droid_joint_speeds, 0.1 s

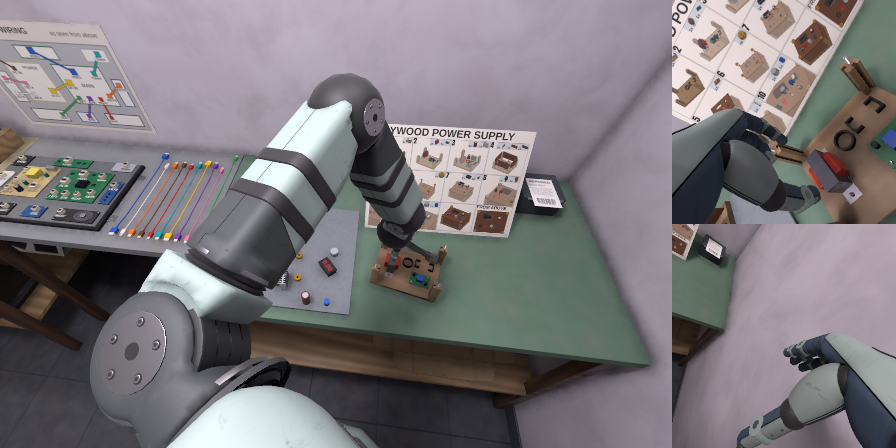R joints 165 -1 -85 100 -79 -37 -11, 331 -454 549, 0 0 -100, 100 0 0, 81, tips 13 -10 103, 18 89 104, 3 90 105, -11 90 102. L joints 112 12 17 100 31 23 15, 535 246 106, -3 1 -100, -91 -41 2, 36, tips 13 -6 104, 13 -73 105, 6 -36 62, -9 -34 55. Torso joints 839. Base. Head 43 52. Camera 108 51 766, 45 42 -79, 69 -73 0

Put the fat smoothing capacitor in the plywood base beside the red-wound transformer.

[0.00, 0.00, 0.00, 0.00, 0.00, 0.00, 0.00, 0.00, 0.000, 0.000, 0.000, 0.000, 0.000, 0.000, 0.000, 0.000, 0.000, 0.000, 0.000, 0.000, 0.01, 0.01, 0.00, 0.00, 0.00, -0.01, -0.01, 0.55, 0.000, 0.000, 0.000, 0.000, 0.000, 0.000, 0.000, 0.000, 0.000, 0.000, 0.000, 0.000, 0.000, 0.000, 0.000, 0.00, 0.00, 0.00]
